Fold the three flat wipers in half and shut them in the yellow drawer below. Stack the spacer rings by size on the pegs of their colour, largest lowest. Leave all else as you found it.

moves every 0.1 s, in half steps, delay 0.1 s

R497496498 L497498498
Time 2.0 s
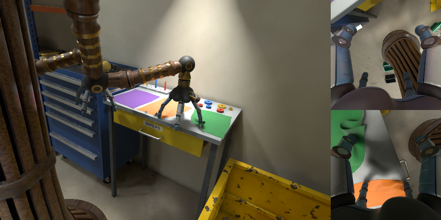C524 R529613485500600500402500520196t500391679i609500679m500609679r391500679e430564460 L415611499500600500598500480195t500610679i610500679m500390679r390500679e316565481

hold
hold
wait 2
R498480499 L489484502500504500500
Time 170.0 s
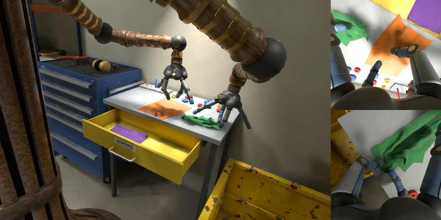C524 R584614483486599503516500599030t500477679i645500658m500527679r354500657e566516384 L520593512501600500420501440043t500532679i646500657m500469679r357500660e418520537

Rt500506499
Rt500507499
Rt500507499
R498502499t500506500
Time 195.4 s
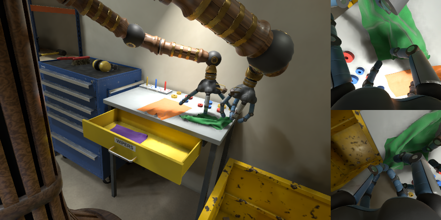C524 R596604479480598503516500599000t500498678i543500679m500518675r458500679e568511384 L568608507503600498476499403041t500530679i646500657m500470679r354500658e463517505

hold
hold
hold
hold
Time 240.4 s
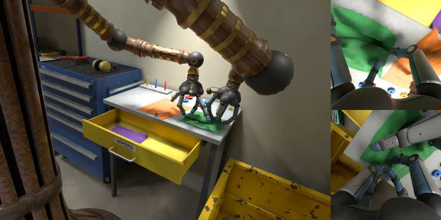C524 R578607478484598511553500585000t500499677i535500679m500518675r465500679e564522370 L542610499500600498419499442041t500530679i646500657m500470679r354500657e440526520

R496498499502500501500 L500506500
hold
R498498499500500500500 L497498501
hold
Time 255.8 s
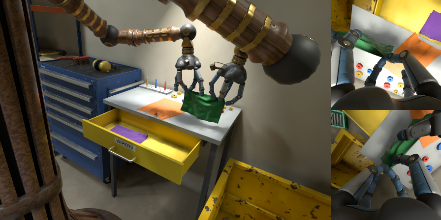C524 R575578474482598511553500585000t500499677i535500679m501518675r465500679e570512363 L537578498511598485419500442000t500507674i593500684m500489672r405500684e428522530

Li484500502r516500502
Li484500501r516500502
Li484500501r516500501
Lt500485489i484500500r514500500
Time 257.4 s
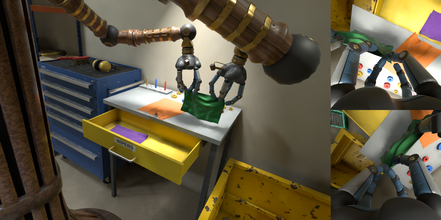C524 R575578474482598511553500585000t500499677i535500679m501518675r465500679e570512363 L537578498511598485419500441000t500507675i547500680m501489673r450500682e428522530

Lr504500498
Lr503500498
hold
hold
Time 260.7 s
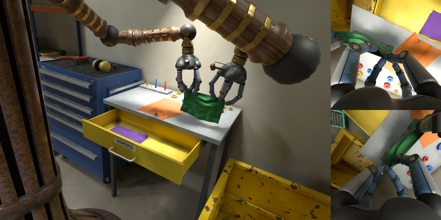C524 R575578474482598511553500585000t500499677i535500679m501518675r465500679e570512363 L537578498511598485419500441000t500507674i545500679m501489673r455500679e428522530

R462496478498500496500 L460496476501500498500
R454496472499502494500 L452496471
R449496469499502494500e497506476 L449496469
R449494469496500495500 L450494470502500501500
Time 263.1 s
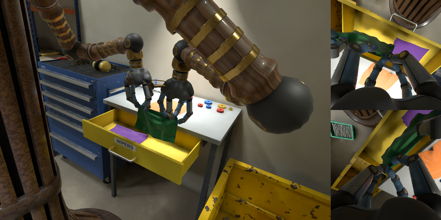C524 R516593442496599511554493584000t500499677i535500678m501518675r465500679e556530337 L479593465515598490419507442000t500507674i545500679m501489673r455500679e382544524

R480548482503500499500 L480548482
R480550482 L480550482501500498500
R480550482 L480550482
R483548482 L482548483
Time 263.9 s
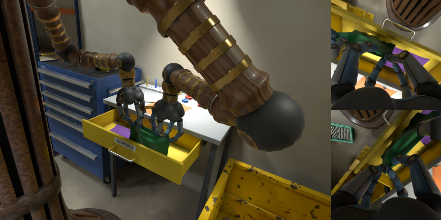C524 R509612436496599513554491584000t500499677i535500678m501518675r465500679e549535330 L473612459515598491419507442000t500507674i545500679m501489673r455500679e374546520

hold
L498498499501500498500
hold
hold
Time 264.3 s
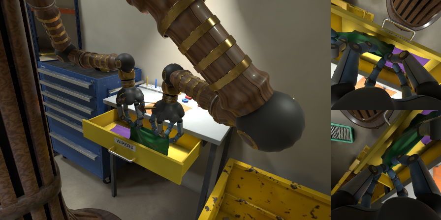C524 R509612435496599513554491584000t500499677i535500678m501518675r465500679e549535330 L473612458516598492419508442000t500507674i545500679m501489673r455500679e374547520

hold
R498500499
hold
hold
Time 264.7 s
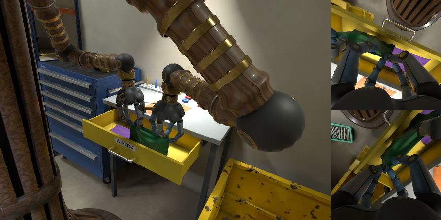C524 R509612435496599513554491584000t500499677i535500678m501517675r465500679e549535330 L473612458516598492419508442000t500507674i545500679m501489673r455500679e374547520

hold
hold
hold
hold
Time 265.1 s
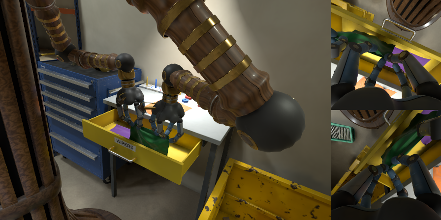C524 R509612435496599513554491584000t500499677i535500678m501517675r465500679e549535330 L473612458516598492419508442000t500507674i545500679m501489673r455500679e374547520

hold
hold
hold
hold
hold
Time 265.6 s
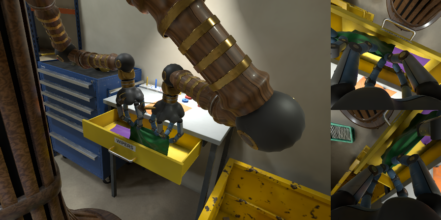C524 R509612435496599513554491584000t500499677i535500678m501518675r465500679e549535330 L473612458516598492419508442000t500507674i545500679m501489673r455500679e374547520

L497498501
hold
hold
hold
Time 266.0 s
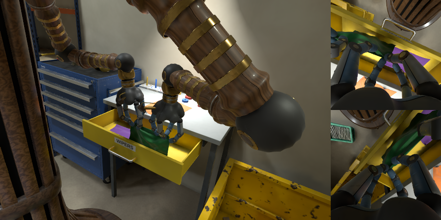C524 R509612435496599513554491584000t500499677i535500678m501518675r465500679e549535330 L473612459516598492419508442000t500507674i545500679m501489673r455500679e373546520

hold
hold
hold
hold
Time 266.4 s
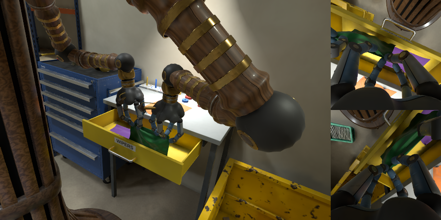C524 R509612435496599513554491584000t500499677i535500678m501518675r465500679e549535330 L473612459516598492419508442000t500507674i545500679m501489673r455500679e373546520

hold
hold
hold
hold
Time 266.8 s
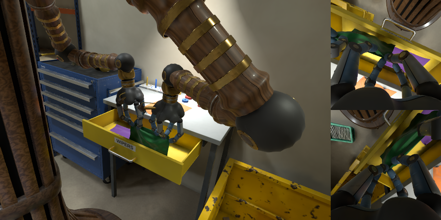C524 R509612435496599513554491584000t500499677i535500678m501518675r465500679e549535330 L473612459516598492419508442000t500507674i545500679m501489673r455500679e373546520

hold
hold
hold
hold
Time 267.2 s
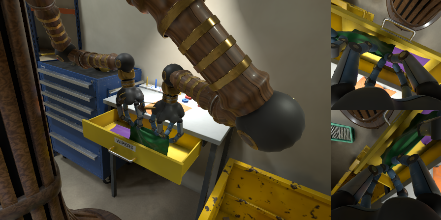C524 R509612435496599513554491584000t500499677i535500678m501518675r465500679e549535330 L473612459516598492419508442000t500507674i545500679m501489673r455500679e373546520

hold
hold
hold
hold
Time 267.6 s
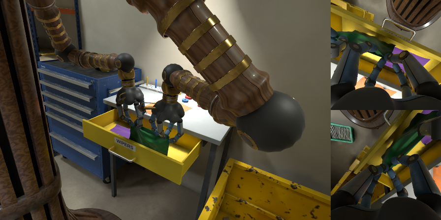C524 R509612435496599513554491584000t500499677i535500678m501518675r465500679e549535330 L473612459516598492419508442000t500507674i545500679m501489673r455500679e373546520

hold
hold
hold
hold
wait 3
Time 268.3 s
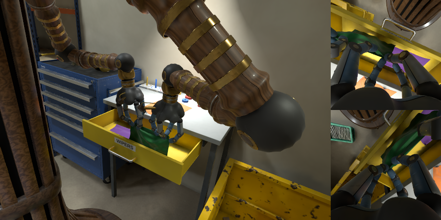C524 R509612435496599513554491584000t500499677i535500678m501517675r465500679e549535330 L473612459516598492419508442000t500507674i545500679m501489673r455500679e373546520

hold
L498500499
R497504498 L497506498
R497512498 L498512496
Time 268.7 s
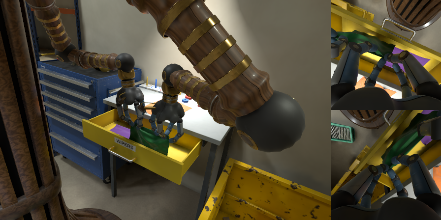C524 R509612435496599513554491584000t500499677i535500678m501517675r465500679e549535330 L473612459516598492419508442000t500507674i545500679m501489673r455500679e374546520

R497520501 L499520497
R499526502503500499500 L502524501503500499500
R501526506 L504526508504500498500
R505524511504500498500 L505524511505500496500
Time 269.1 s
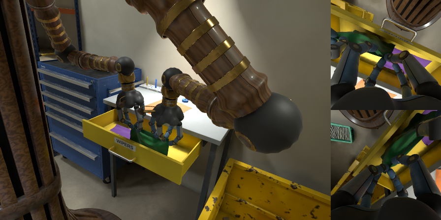C524 R509616436496599513553491584000t500499677i535500678m501518675r465500679e548536329 L473616458516598492419509442000t500507674i545500679m501489673r455500679e374547519

R507524514505500496500 L506524513505500496500
R506522516508498496500 L506524516505500496500
R507522514508500496500 L508522517505500496500
R509520515507500497500 L508520517507500497500
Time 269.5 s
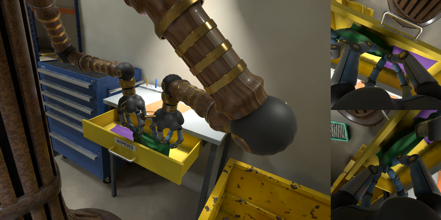C524 R511622439498599517553487584000t500499677i535500678m501518675r465500679e547538330 L475622462518598496419513443000t500507674i545500679m501489673r455500679e374547519

R509520515505500496500 L509520515505500496500
R509522515505500496500 L509522515505498496500
R509522515508500496500 L508522517508498496500
R509520515508500496500 L509520515506500494500
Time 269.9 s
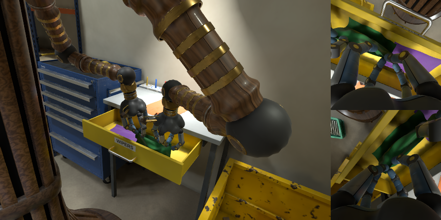C524 R513627443501598521552482583000t500499677i535500678m501518675r465500679e545539331 L477627466520598500420517443000t500507674i545500679m501489673r455500679e374548519

R509520515507500497500 L509520515505500496500
R509522515505500496500 L509522515505500496500
R510520518506500494500 L509522515506500494500
R508520517508500496500 L509520515508500496500
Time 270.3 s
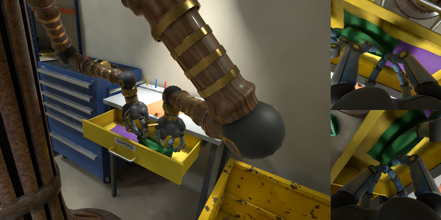C524 R516631446503597525552478582000t500499677i535500678m501518675r465500679e544541332 L480631469523597504420521443000t500507674i545500679m501489673r455500679e374548518

R508520517508500496500 L510518518508500496500
R510520514508500496500 L511520517505500496500
R511518517508500496500 L511520517505500496500
R511520517508500496500 L509520515508500496500
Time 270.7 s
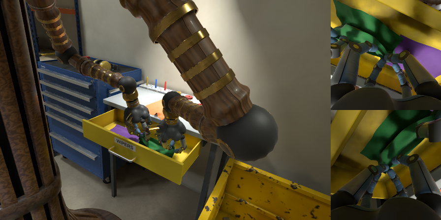C524 R518637451506595530551471581000t500499677i535500678m501518675r465500679e542543333 L483637474526596509421527445000t500507674i545500679m501489673r455500679e375549517

R510520518508500496500 L508518517508500496500
R508518517508500496500 L510518518506500494500
R507512514506500494500 L509514515506500494500
R506508509505500496500 L504508512505500496500
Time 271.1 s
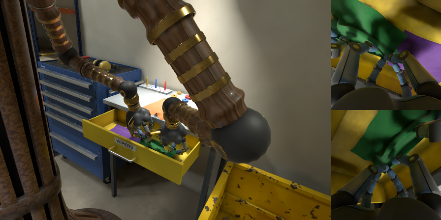C524 R521641455509593535550465579000t500499677i535500678m501518675r465500679e540546334 L485641478529595513422532446000t500507674i545500679m501489673r455500679e376550516

R504502505 L501502506504500498500e506496506
Le506496506
hold
hold
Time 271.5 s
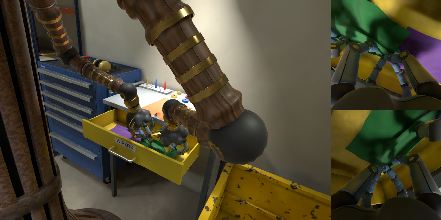C524 R522642456511592537549463579000t500499677i535500678m501518675r465500679e539546334 L486642479531594516422534447000t500507674i545500679m501489673r455500679e377549517

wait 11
Rt500502498m499500501
Rt500489504m499510504
Rt500489504
Rt500489504
Rt500489503
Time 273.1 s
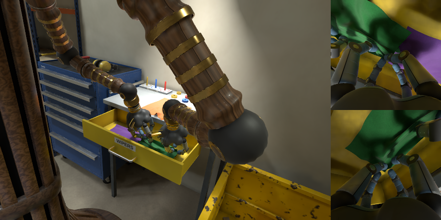C524 R522642456511592537549463579009t500494679i535500678m500522677r465500679e539546334 L486642479531594516422535447000t500507674i545500679m501489673r455500679e377549517

Rt500488502
Rt500490501
Rt500491500
Rt500494498
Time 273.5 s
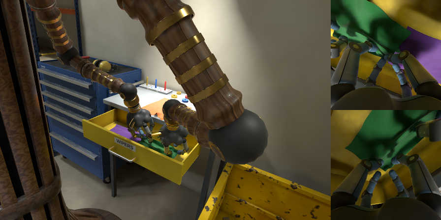C524 R522642456511592537549463579030t500477683i535500678m500527679r465500679e539546334 L486642479531594516422535447000t500507674i545500679m501489673r455500679e377549517

Rt500499497
Rt500502497
Rt500503498
hold
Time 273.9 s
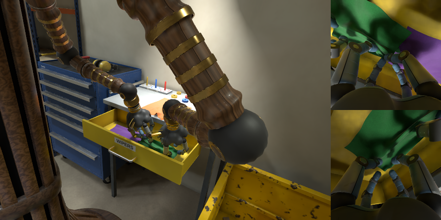C524 R522642456511592537549463579033t500474680i535500678m500527679r465500679e539546334 L486642479531594516422535447000t500507674i545500679m501489673r455500679e377549517

Lt500511502m499490504
hold
Lt500513503m499489505
Lt500513504m500489504
Lm500492503
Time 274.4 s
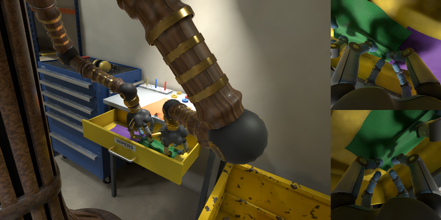C524 R522642456511592537549463579032t500475679i535500678m500527679r465500679e539546334 L486642479531594516422535447017t500518676i545500679m500481676r455500679e377549517

hold
hold
Lm500499500
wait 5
L499500497
hold
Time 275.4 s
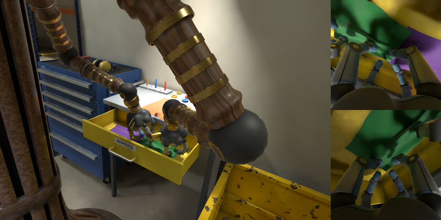C524 R522642456511592537549463579032t500475679i535500678m500527679r465500679e539546334 L486642479531594516422535447034t500527679i545500679m500473679r455500679e377549517

hold
hold
R497488498 L497486501
R498474496 L497470498498502499500
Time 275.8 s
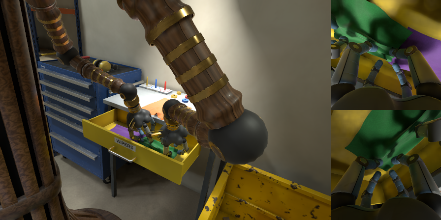C524 R522642456511592537549463579032t500475679i535500678m500527679r465500679e539546334 L486642479531594516422534447034t500527679i545500679m500473679r455500679e377550517

R496458495497502501500 L495456497496502502500
R494450494493502503500 L493446493495500504500
R493446493492500504500 L492440490492500504500
R491446492492500504500 L491440492491500506500
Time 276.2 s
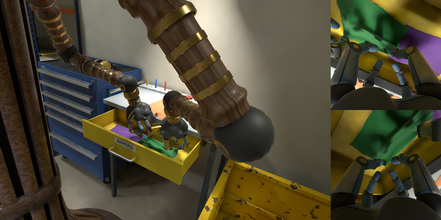C524 R521633455510593534551466579032t500475679i535500678m500527679r465500679e541544333 L485632478530595513422532447034t500527679i545500679m500473679r455500679e376547519

R491446492491500506500e526480512 L492442495490500508500
R492446495491500506500 L492442497488500507500
R493446500489500505500 L494442506488500507500
R493446507489500505500 L495442511491500506500
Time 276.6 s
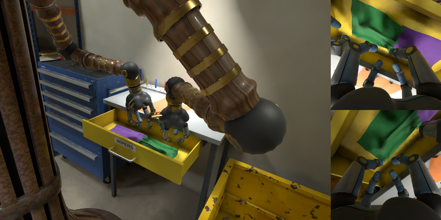C524 R520621454506596528552473581032t500475679i535500678m500527679r465500679e546540334 L484619477525597505420523444034t500527679i545500679m500473679r455500679e375544523

R494446513491500506500 L495442516491500506500
R496448517491500506500 L495444518490500508500
R498450518489500505500 L497452527491500506500e506476523
R498454521489500505500 L498462532494502506500
